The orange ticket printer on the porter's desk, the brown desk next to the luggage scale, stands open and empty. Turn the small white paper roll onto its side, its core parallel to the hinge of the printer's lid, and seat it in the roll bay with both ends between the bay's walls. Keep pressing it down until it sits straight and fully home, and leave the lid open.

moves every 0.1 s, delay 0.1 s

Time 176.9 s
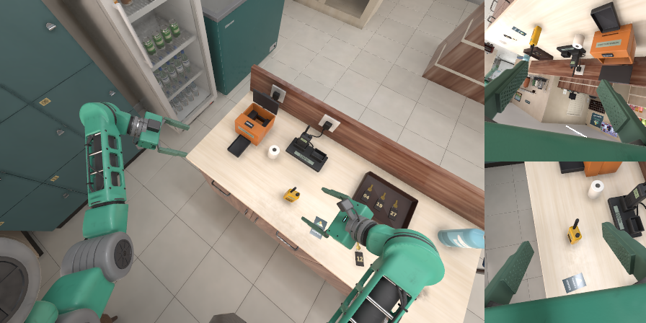C567 R559646273461577551561480577104e524616169 L452645331581558500496505600104e422612239

hold
B500500497
B500501490
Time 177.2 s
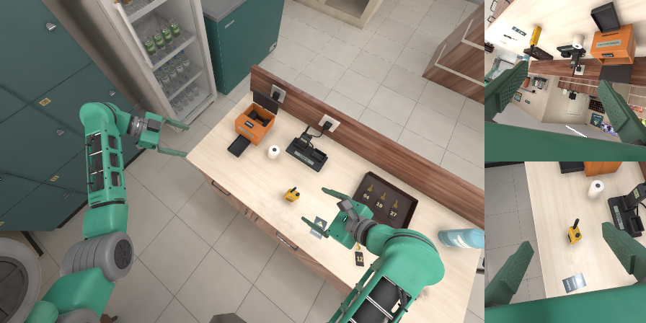C567 R559646273461577551561480577104e524616169 L452645331581558500496505600104e422612239

B499501479
B498502468
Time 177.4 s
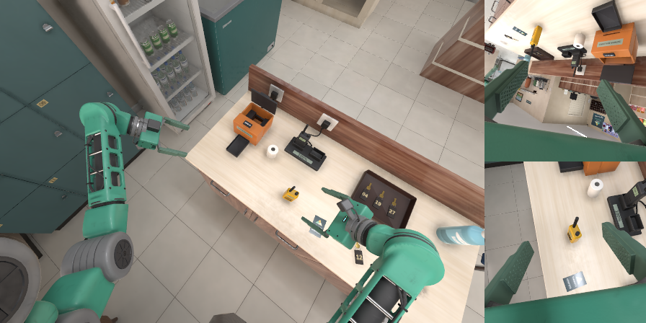C568 R558649272461577551561480577104e523619168 L450647329581558501496505600104e421615236

B498502458
B498503449
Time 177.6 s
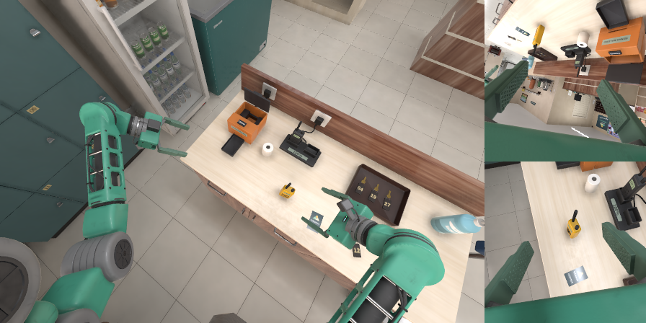C569 R557651269462577552562480576104e521621166 L450650327581558499497505600104e420617235

B498503441
B497503434
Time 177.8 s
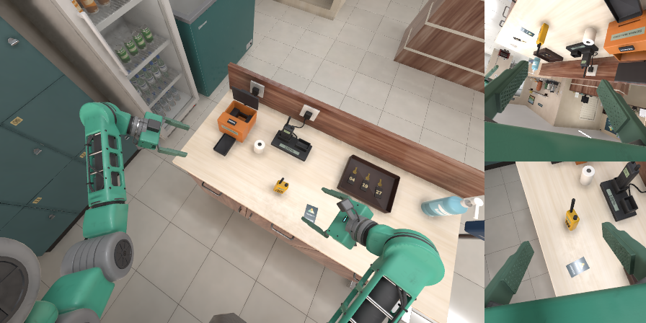C568 R561647266463577553564479574104e522617164 L455646328581558497500505600104e423613237

B497504428
B497504422
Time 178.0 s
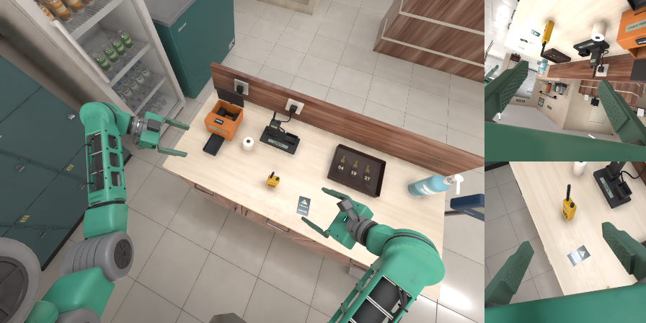C568 R562649264464577553565479574104e522619163 L458647327581559496501505600104e424615237

B497505418
B497505416
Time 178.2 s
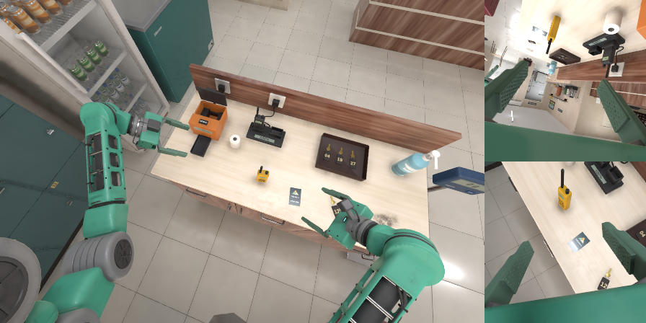C568 R566649267464577553565479573104e525619165 L462647330581559496501505600104e428615239

B496505416
B496504416
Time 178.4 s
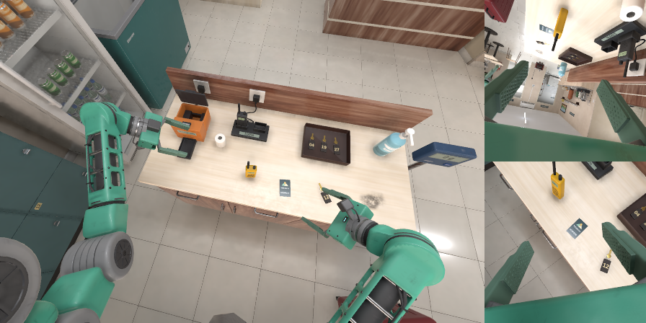C568 R563652267464577554565479573104e522621165 L459650330581559495502505600104e424617240

B497504419
B497504423
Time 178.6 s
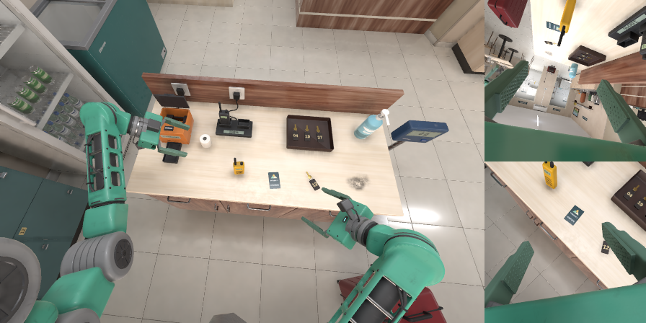C568 R558648270462577552562480576104e522617169 L452646329581559499498505600104e420613237

B497504427
B497504433
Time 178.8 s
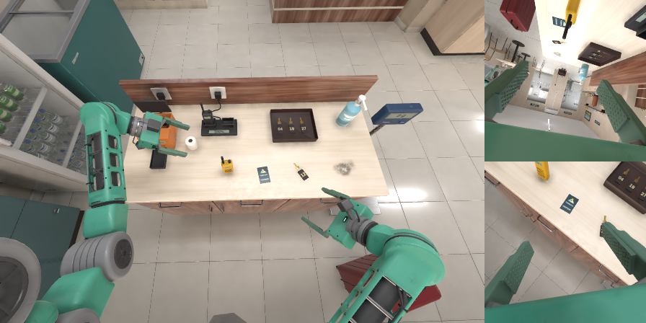C568 R562648269463577553563479574104e523618167 L457647330581559497500505600104e425614239

B498503440
B498503449
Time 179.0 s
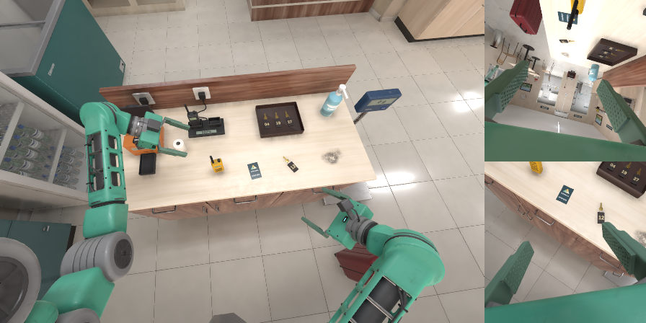C568 R563646268462577552562479576104e527616166 L457644327581559499498505600104e425612235

B498502458
B499502468
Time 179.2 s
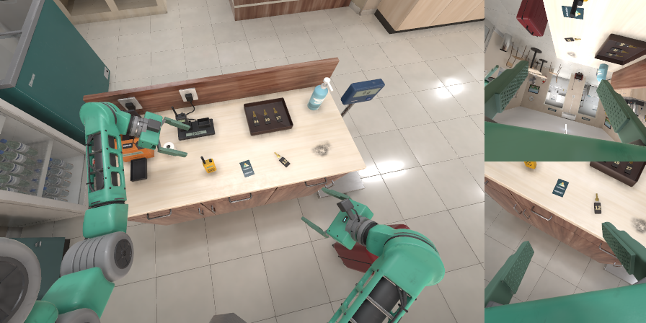C568 R557644272462577552562479576104e521614170 L451642332581559499498505600104e420610240

B499501479
B500501490
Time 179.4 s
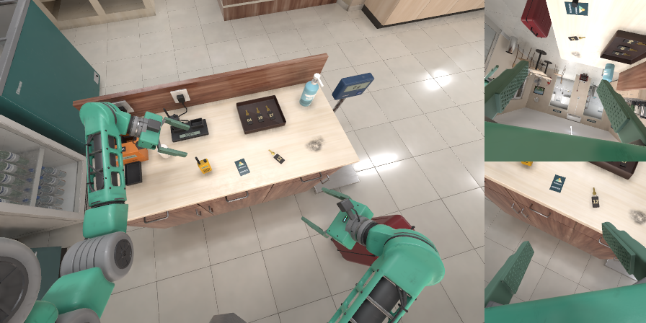C567 R559648272461577551561480577104e524617169 L452646329581559500496505600104e422613237

hold
hold
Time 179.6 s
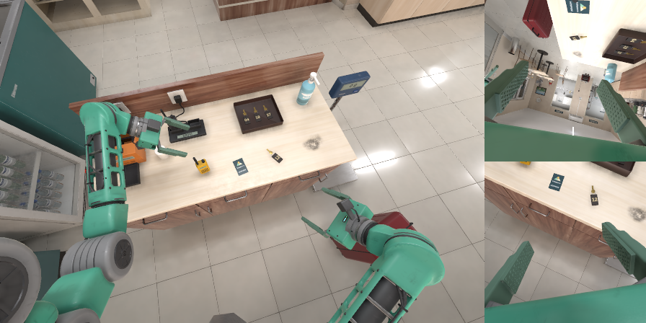C568 R559648276460577551560480578104e525617172 L451646332581559501494505600104e423613239

hold
hold
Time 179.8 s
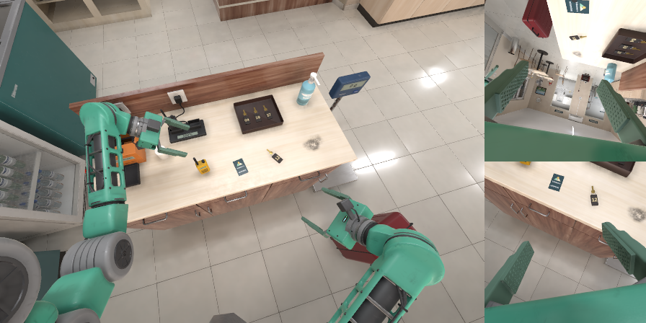C568 R559648276460577551560480578104e525617172 L451646332581558501494505600104e423613239

hold
L495506501501502504500
L489513503503504509495
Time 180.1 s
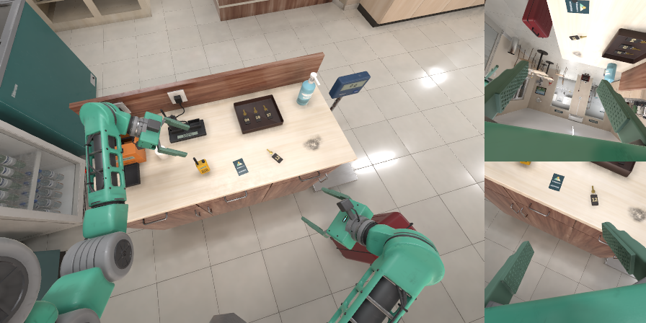C568 R559648276460577551560480578104e525617172 L451646332581558501494505600104e423613239

L483520504504506514500
L481524505505507516492
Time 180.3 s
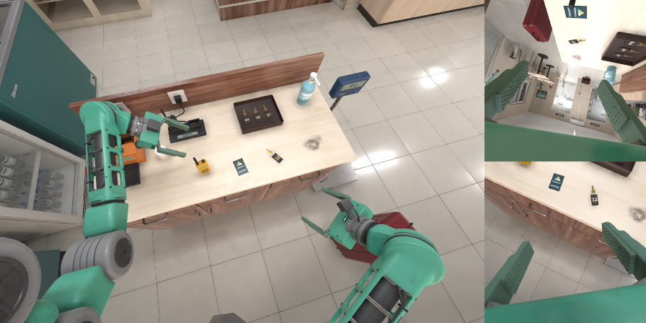C568 R559648276460577551560480578104e525617172 L449648332578563500497503600104e423614240

L478526506505507517500
L477526506505508518496
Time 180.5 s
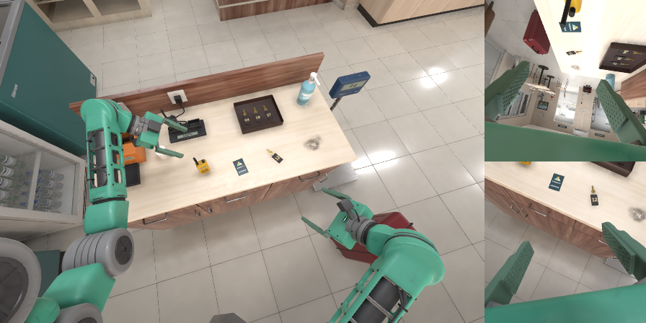C568 R559648276460577551560480578104e525617172 L445653333571570499501500600097e423614242

L477526506506508519500
L477526506506508519497
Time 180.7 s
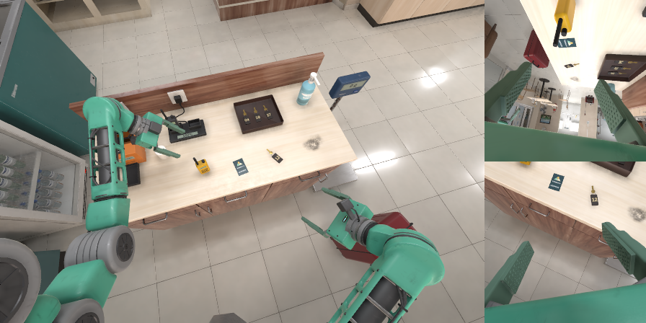C568 R559648276460577551560480578104e525617172 L441658334563578498506497600093e422615243

L477526507506508519500
L476525507506508518500
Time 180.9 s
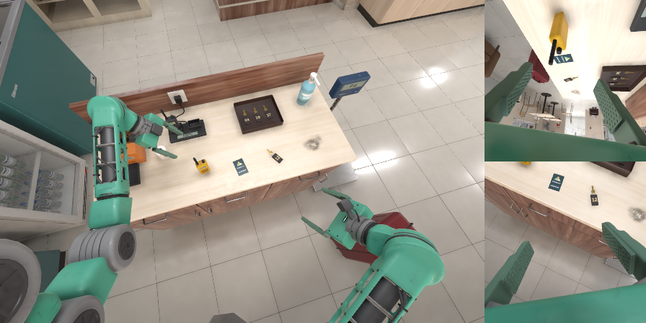C568 R559648276460577551560480578104e525617172 L436663335552585498512495599090e422616244

L476525508506508518497
L476525507506507519494
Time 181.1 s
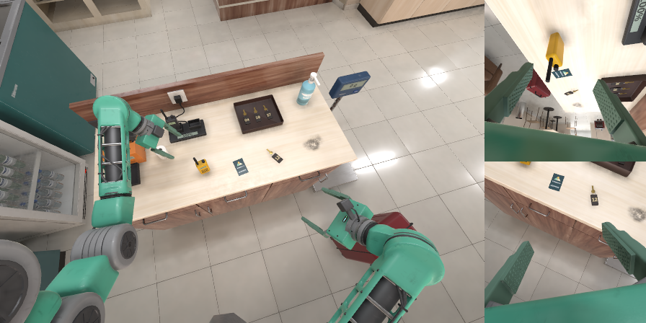C568 R559648276460577551560480578104e525617172 L432668337541591499519493598090e423618245

L477524508506507519500
L476523508506507518500
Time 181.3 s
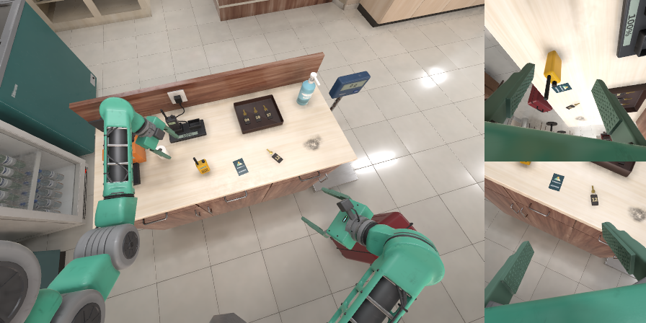C568 R559648276460577551560480578104e525617172 L426674339527596501526492596084e423620244

L475524508505508518500
L475523508505508519500
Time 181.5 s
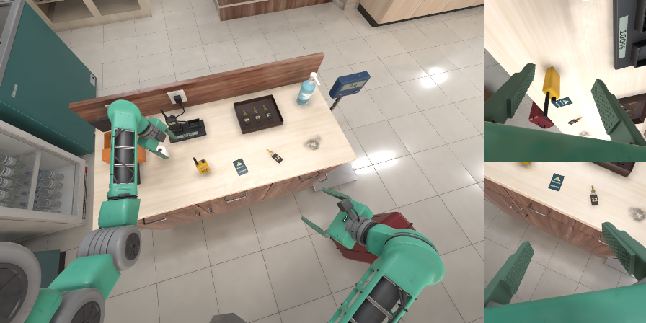C568 R559648276460577551560480578104e525617172 L421679340515599504532492594084e423622244

L476523508506508519500
L476522508506508519497
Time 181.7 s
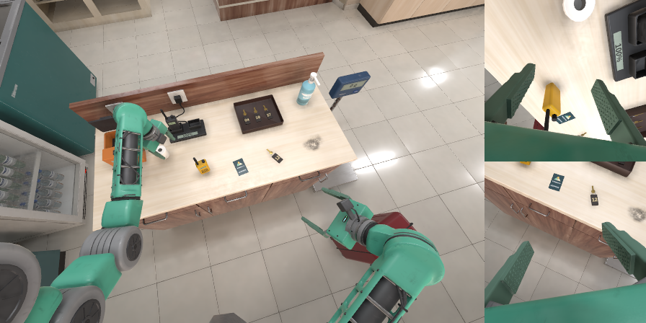C568 R559648276460577551560480578104e525617172 L417683342503600506538493592084e424623243

L477521508506508518500
L479519508505507517500
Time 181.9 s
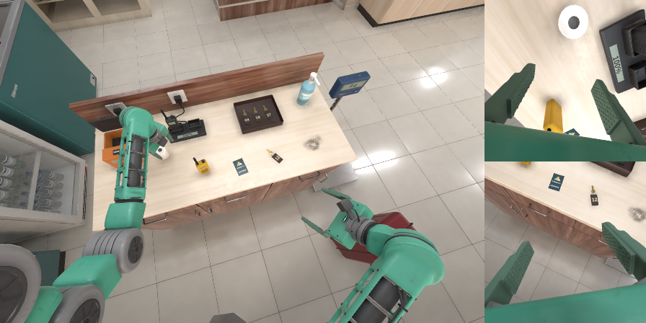C568 R559648276460577551560480578104e525617172 L412687343491599510544495590084e424625242

L481517506505506515500
L484514506504505513500
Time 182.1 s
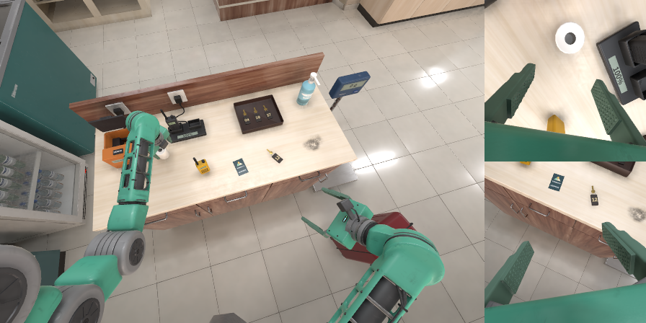C568 R559648276460577551560480578104e525617172 L408691345481597514548497587081e424626241

L487511505504505510500
L490509504503504508500
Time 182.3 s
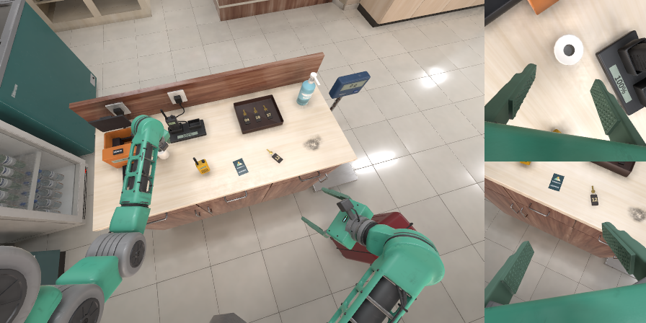C568 R559648276460577551560480578104e525617172 L405693345475595516551499586081e424626241

hold
L498503500
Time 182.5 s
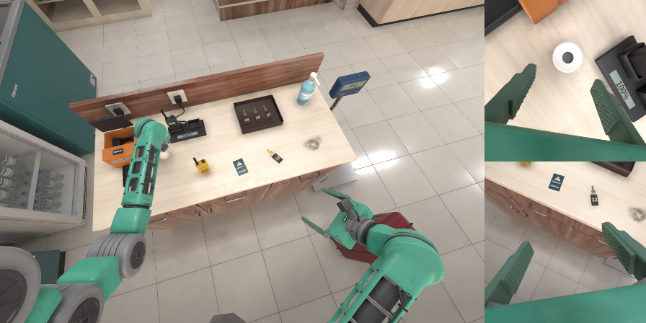C568 R559648276460577551560480578104e525617172 L403695346469593519554500584081e424627240

hold
hold
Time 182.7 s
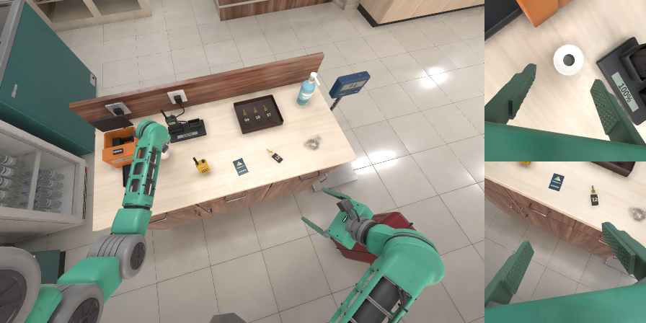C568 R559648276460577551560480578104e525617172 L403695346469593520554500584081e424627240

hold
L496511503
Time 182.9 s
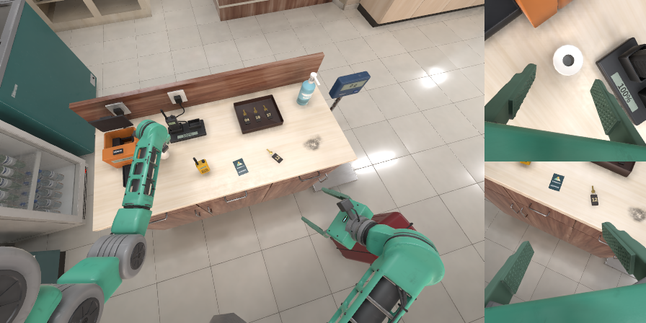C568 R559648276460577551560480578104e525617172 L403695346469593520554500584081e424627240

L493522506500500500497
L490530508
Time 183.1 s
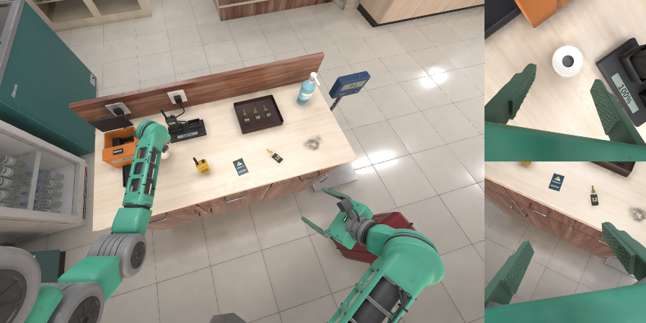C568 R559648276460577551560480578104e525617172 L402698347469593520554500584081e424627240

L490530508500500500489
L491529507
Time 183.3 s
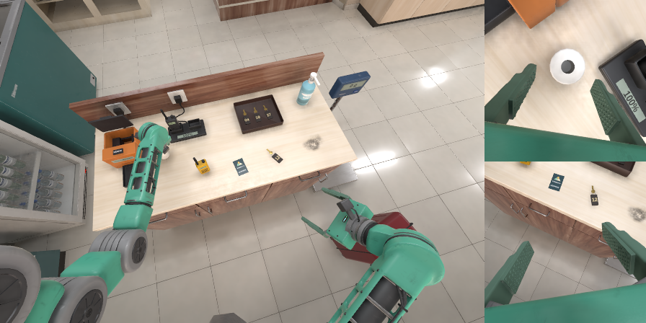C568 R559648276460577551560479578104e525617172 L399705349469593519554500584077e424628244

L492526506501500500488
L493522505
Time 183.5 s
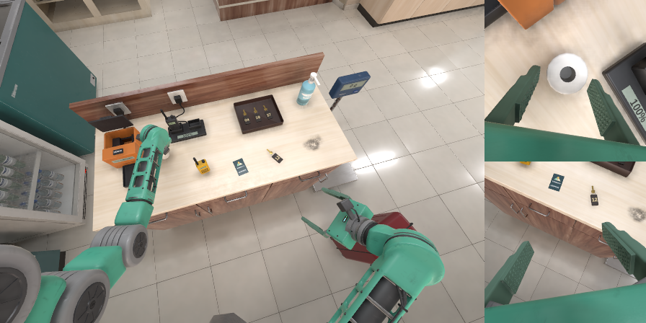C568 R559648276460577551560480578104e525617172 L398709350469593519554500584069e424628245

L494517504
L497509503
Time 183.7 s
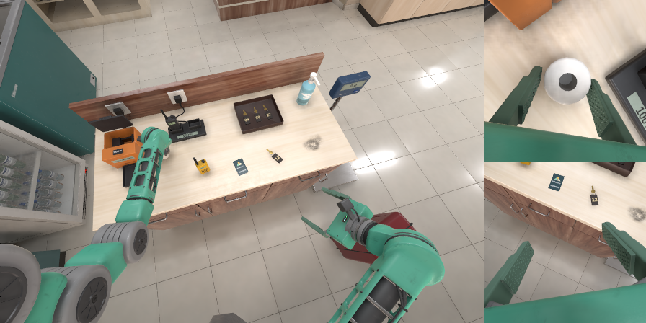C568 R559648276460577551560480578104e525617172 L397714351469593520554500584065e423628247

L499504501500500500500
hold
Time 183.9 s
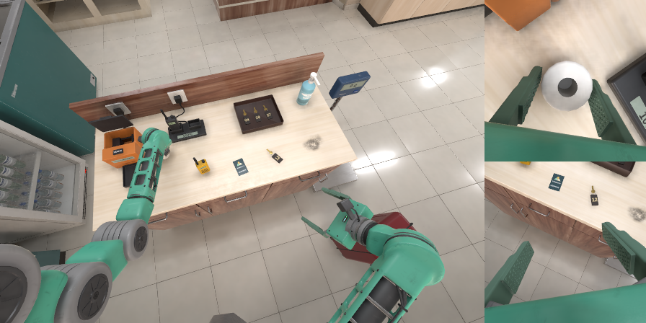C568 R559648276460577551560480578104e525617172 L396715352469593520554500584065e423628249

L500500499500500500482
hold
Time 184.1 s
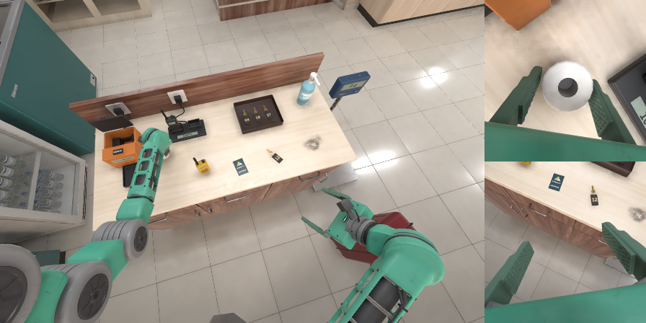C568 R559648276460577551560480578104e525617172 L396715351469593520554500584065e423628249

hold
hold
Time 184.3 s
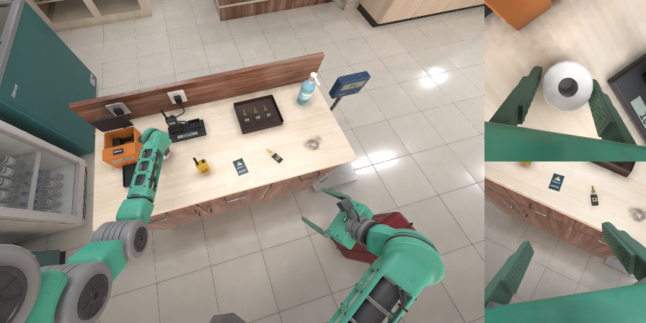C568 R559648276460577551560480578104e525617172 L396715351469593520554500584060e423628249

hold
hold
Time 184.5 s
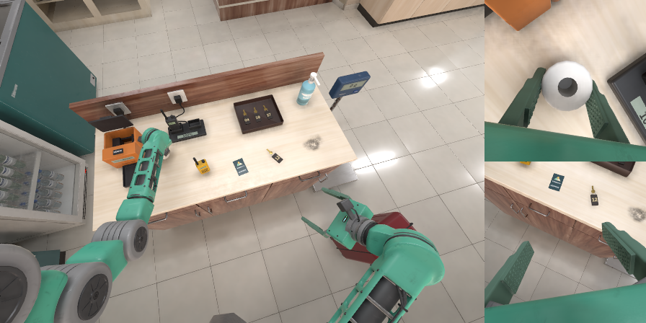C568 R559648276460577551560480578104e525617172 L396715351469593520554500584054e423628249

hold
hold
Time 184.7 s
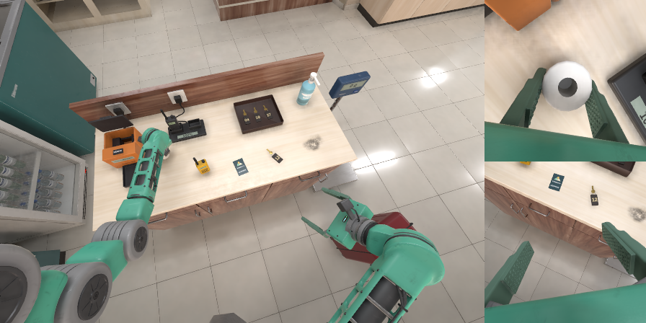C568 R559648276460577551560480578104e525617172 L396715351469593520554500584053e423628249

L500500500500500500490
hold
hold
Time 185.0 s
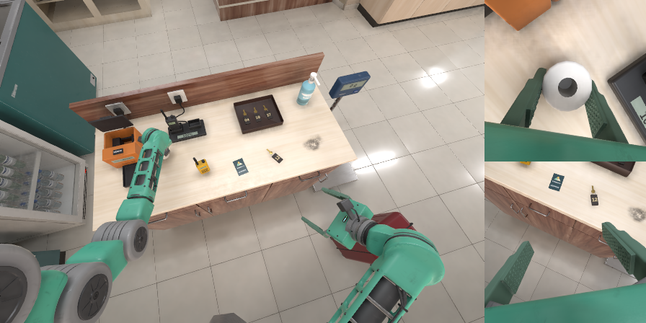C568 R559648276460577551560480578104e525617172 L396715351469593520554500584053e423628249

hold
hold
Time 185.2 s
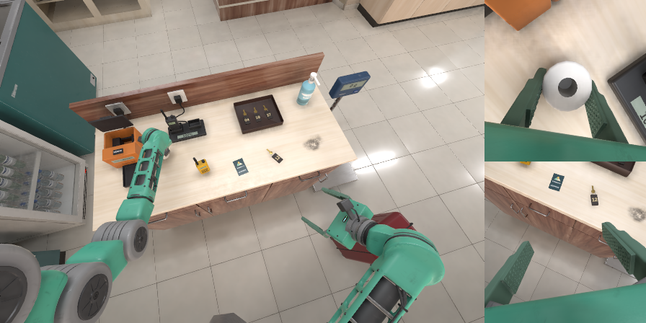C568 R559648276460577551560480578104e525617172 L396715351469593520554500584052e423628249

hold
L501497500500497496500
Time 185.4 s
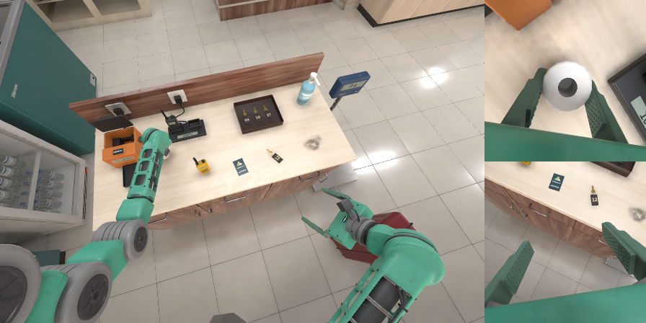C568 R559648276460577551560480578104e525617172 L396715351469593520554500584052e423628249

L502494499500495491500
L504492497501492487500
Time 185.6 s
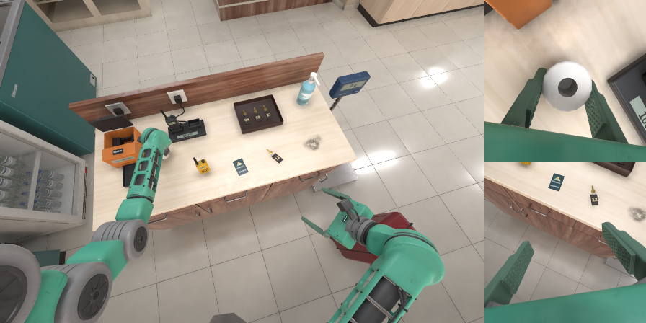C568 R559648276460577551560480578104e525617172 L397714351473594519551497586052e423628249

L505492495501490484500
L507493494501489482500
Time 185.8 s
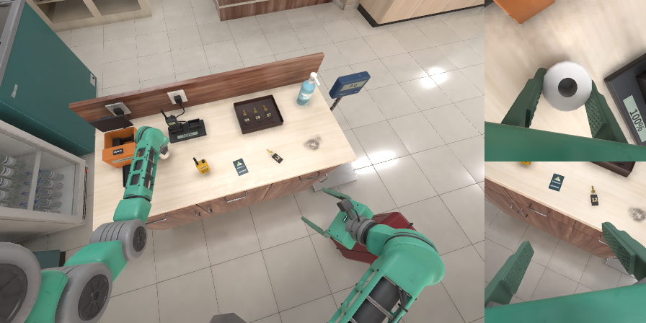C568 R559648276460577551560480578104e525617172 L398713350481596519545491589052e422628248

L508493494501489482500
L509494493502489482500
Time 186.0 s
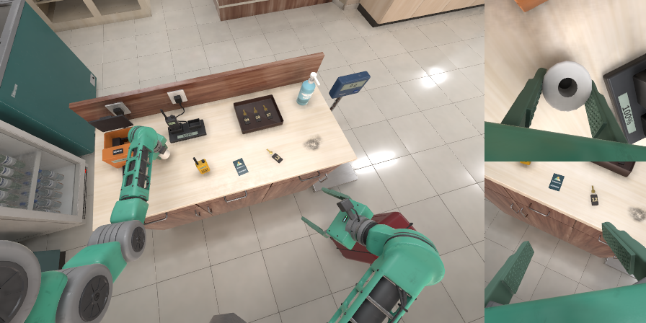C568 R559648276460577551560480578104e525617172 L399711349492598519537486592052e422627247

L509495492502489482500
L509496492501489481500
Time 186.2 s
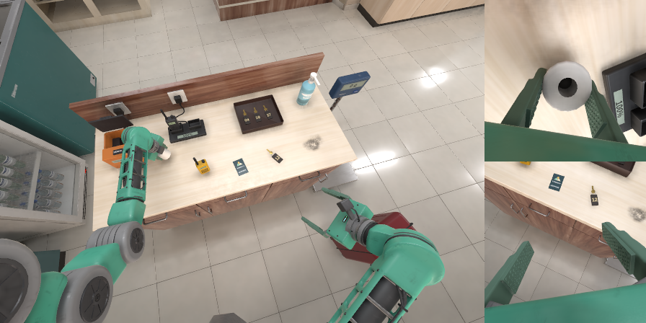C568 R559648276460577551560480578104e525617172 L401711347503598520527480594052e422627245

L509495493501489481500
L510496493501489482500
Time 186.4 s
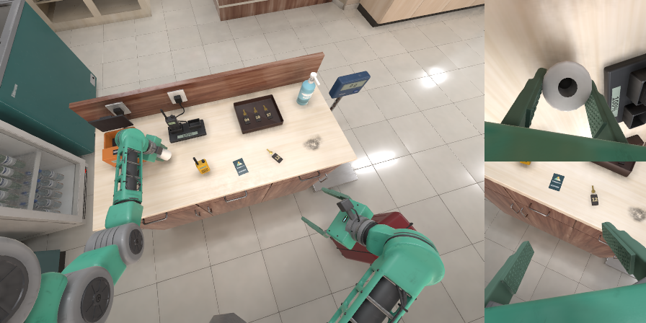C568 R559648276460577551560480578104e525617172 L403709346513597521517477596052e421627245

L510498491501490482500
L510498491502489482500
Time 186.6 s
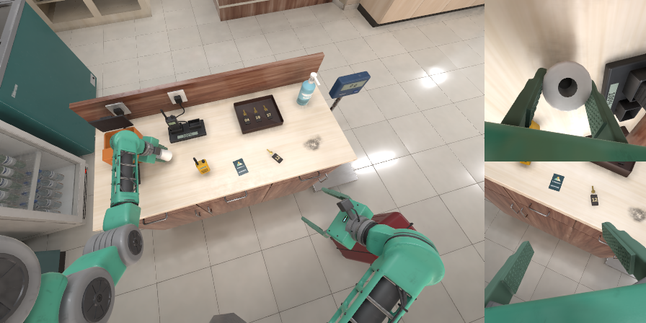C568 R559648276460577551560480578104e525617172 L404709345521595523510475596052e421627244

L509498492502489481500
L509499491501489482500
